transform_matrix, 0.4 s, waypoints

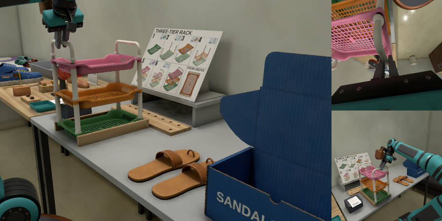R 260 138 1109, -4 60 -80, -96 -24 -13, 11. Base. Camera 91 -925 1195, 44 85 -29, 89 -46 1
matrix: 0.272 -0.962 -0.037 0.260 -0.763 -0.239 0.600 0.138 -0.586 -0.135 -0.799 1.109; gripper: 0.011
base: 0.000 0.000 0.000

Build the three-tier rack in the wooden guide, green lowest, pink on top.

matrix: 0.272 -0.961 -0.037 0.260 -0.764 -0.240 0.600 0.139 -0.585 -0.135 -0.799 1.090; gripper: 0.000
